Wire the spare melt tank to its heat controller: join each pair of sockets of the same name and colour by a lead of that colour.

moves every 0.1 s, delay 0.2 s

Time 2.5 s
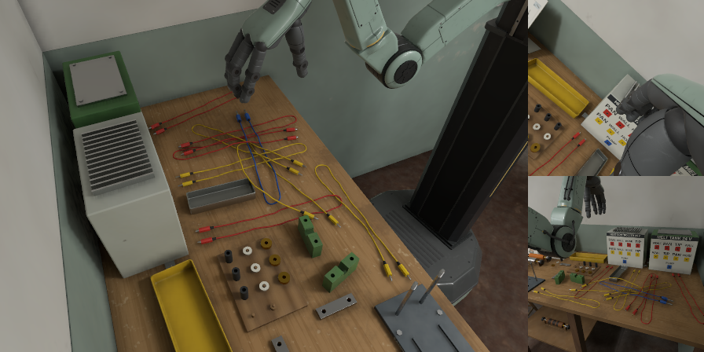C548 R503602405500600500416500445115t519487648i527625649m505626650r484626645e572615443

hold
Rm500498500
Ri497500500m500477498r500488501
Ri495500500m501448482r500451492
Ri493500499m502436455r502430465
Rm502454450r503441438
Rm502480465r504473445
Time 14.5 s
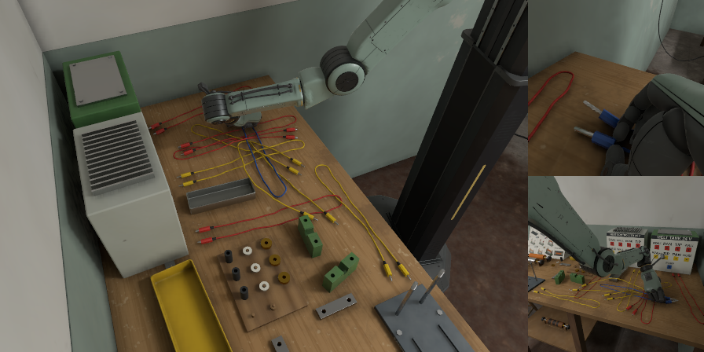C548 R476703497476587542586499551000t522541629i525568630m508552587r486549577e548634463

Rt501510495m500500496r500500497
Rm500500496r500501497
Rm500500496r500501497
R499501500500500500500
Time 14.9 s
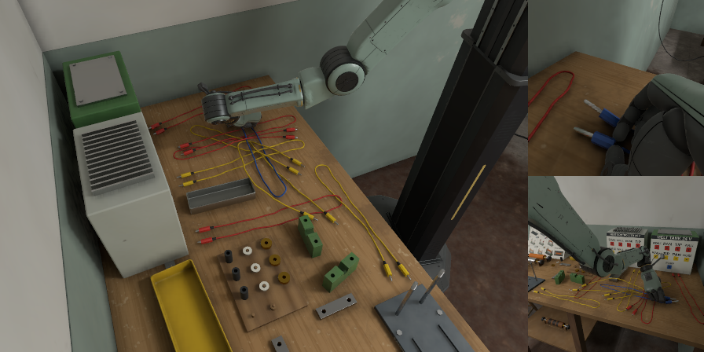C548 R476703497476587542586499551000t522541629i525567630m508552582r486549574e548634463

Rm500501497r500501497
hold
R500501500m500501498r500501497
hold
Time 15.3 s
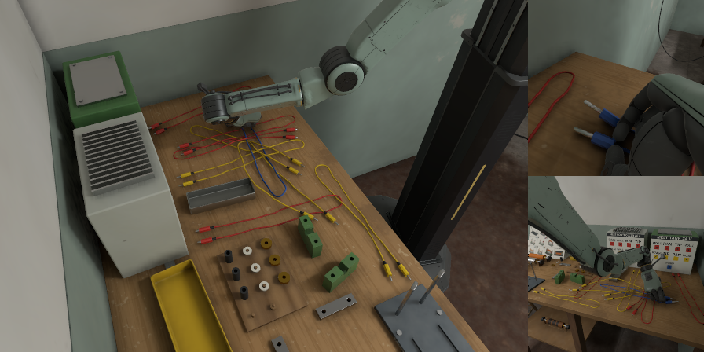C548 R476703497476587543586499551000t522541629i525567630m508553577r486551571e548634463

R500500500500500500500
hold
hold
hold
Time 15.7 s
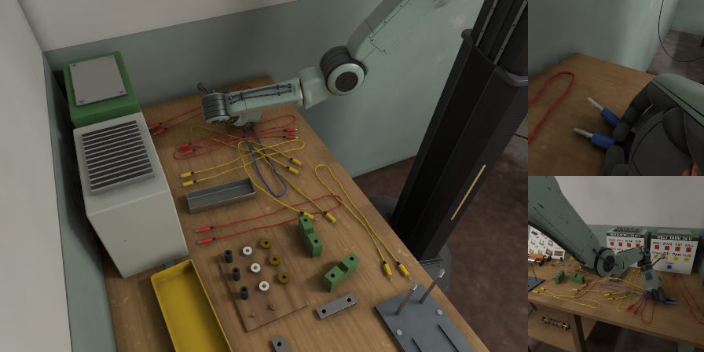C548 R476703497476587543586498551001t522541629i525567630m508554576r486551569e548634463

Rr500500499
Rt501505497i501497498m500500503r501499502
Rt500498499i499506500m500500507r501499506
Rt500493501i498511501m500499512r501496509
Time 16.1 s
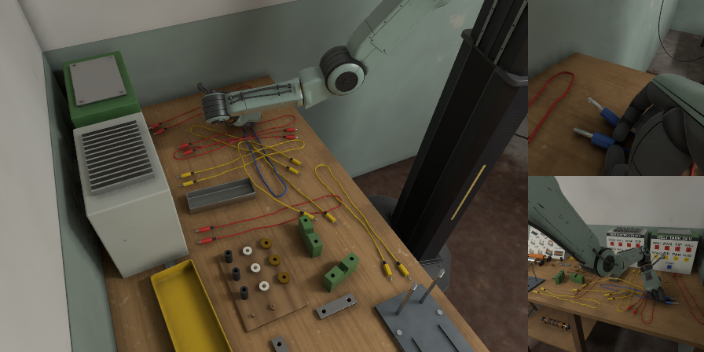C548 R476703497476587543586499551001t522541629i525567630m508554576r486551568e548634463

Rt500492502i498511501m500497507r500497509
Rt500494500i499509501m500499505r500499508
Rt500498499i499506500m500500503r500501506
Rt500500499m500501503
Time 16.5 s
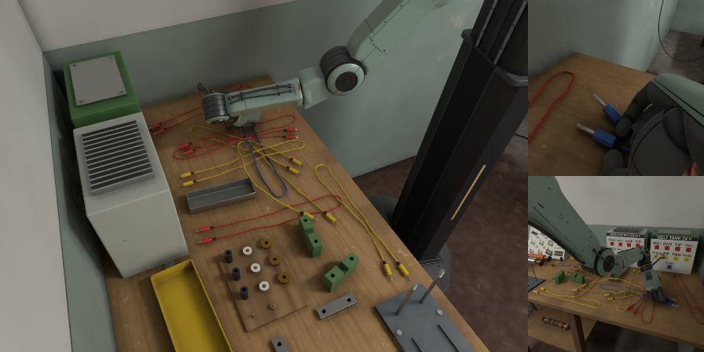C548 R476703497476587543586499551011t522534630i523578630m508551587r487547578e548634463

hold
R500498500r499500500
R500495500499500501500i500500501
R499492500i500498501r500500498
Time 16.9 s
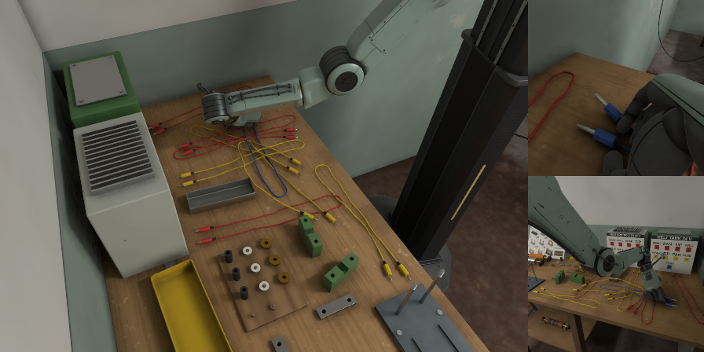C548 R476702497476587543586498551014t522534629i523582630m508552590r487548583e548634463

R499491500i500497500
R497492502500499500500r500500498
R495494503
Ri500499500r500500499
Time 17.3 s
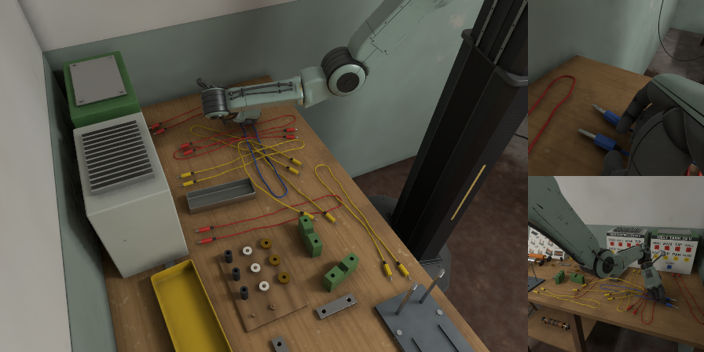C548 R476699497475587542586500552013t522534629i523580631m508552590r487548581e549634464

R499499501
hold
hold
R500502503500502500500
R500504505500503500500
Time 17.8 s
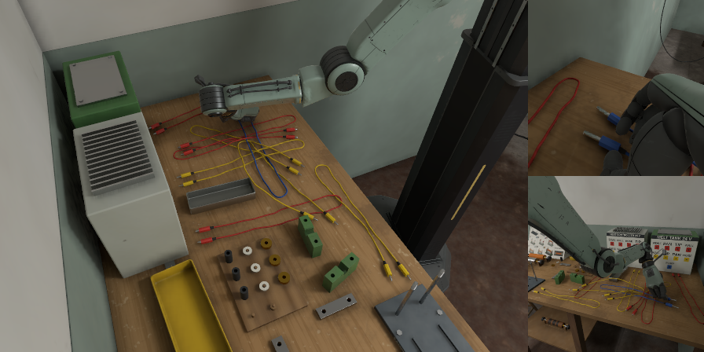C548 R474698498475588541585500552013t522534629i523579631m508552590r487548580e548634464

R500505505500503501500
R500507503
R500507501500501500500
R500507500
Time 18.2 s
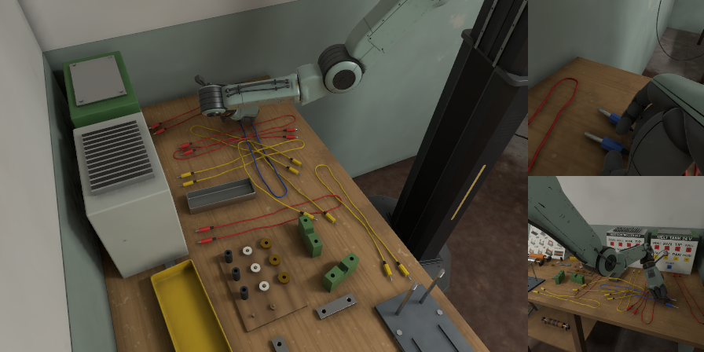C548 R475699499476587542587500549013t522534629i523579631m508552590r487548580e547633465

R500509500
R500510500
R500510501
R500510501
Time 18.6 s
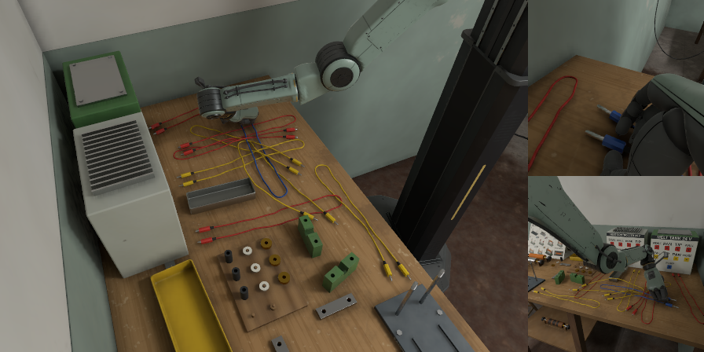C548 R474701500477587543588499548012t522534629i524578630m508552590r487548580e544631465

hold
hold
Ri498502502
hold
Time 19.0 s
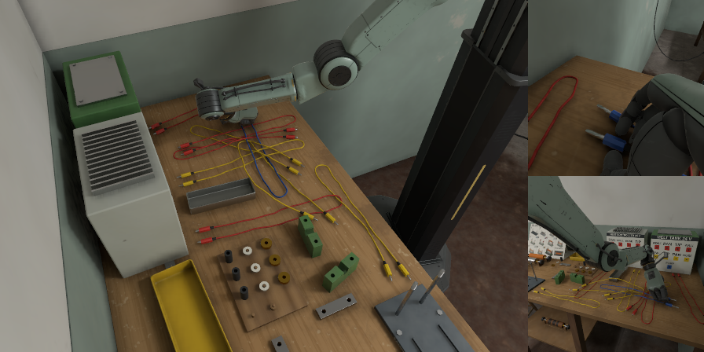C548 R474701500478587544588498548012t522534629i524577629m508552590r487548580e543630464

R501507501i498503502
R501505501t500501500i499501502
Rt500505500i500496501
hold
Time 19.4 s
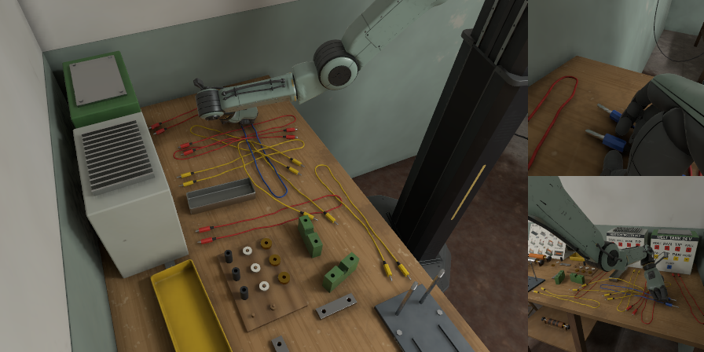C548 R474701500478587544588498548012t522534629i524578630m508552590r487548580e543630464

Rt500504500i500496500
R501505501t500502500i500496501
Ri500496501
Rt500502500i500496501
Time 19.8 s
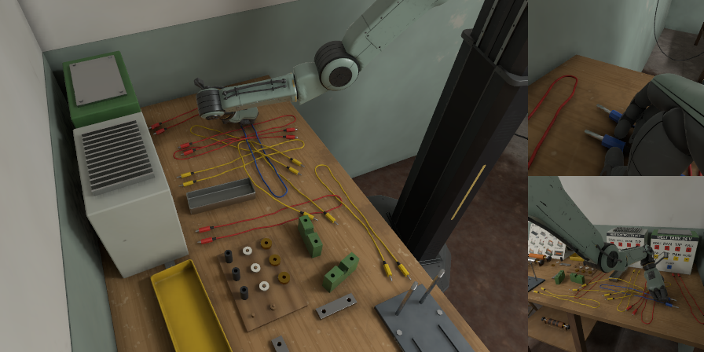C548 R474702500477587543588499548005t522538629i524572630m508552590r487548580e544631464

Rt500503500i500500499
Rt500502499i500498499
Rt501505497i501494497m500500497r500500498
Rt501508496i502490496m500499496r500500496
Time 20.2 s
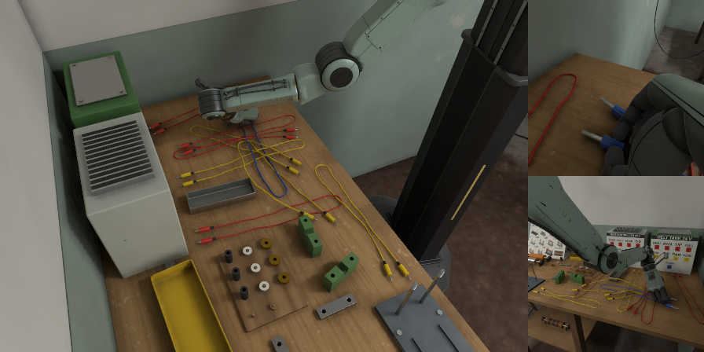C548 R475702500477587543588500548002t522540629i524569631m508552590r487548580e545631465

hold
Rt501509496i502490495m500500496r500500496
Rm500500496r500500497
Rm500500496r500500497
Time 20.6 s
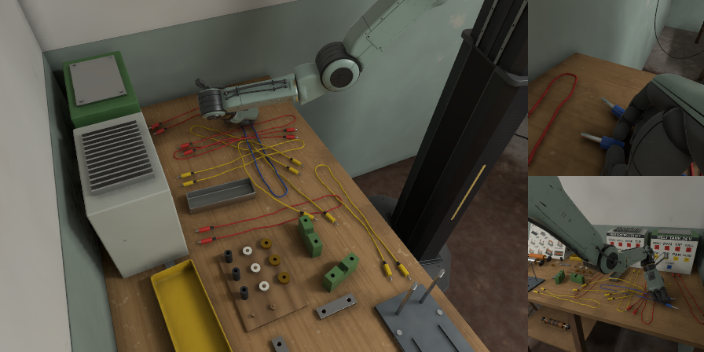C548 R475702500477588542588500548000t522541629i525568631m508551586r487549577e545632465

Rm500500496r500501497
Ri501491495m500500496r500501497
Ri501490495m500500496r500501497
Ri502490495m500501497r500501497
